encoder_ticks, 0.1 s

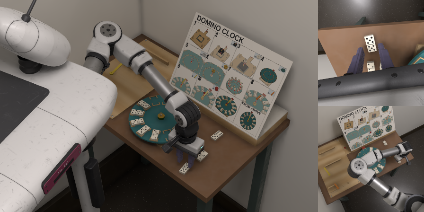R joints -17 104 104 130 88 71 -104, 501 -258 39, 0 1 -100, 11 99 1, 32. Torso joints 628. Base. Camera -527 -735 1422, 62 35 -70, 47 -88 -2
1850,3228,3227,3525,3048,2858,867,32,628,0,0,2048

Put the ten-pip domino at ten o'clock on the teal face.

1852,3225,3233,3524,3054,2855,867,32,628,0,0,2048
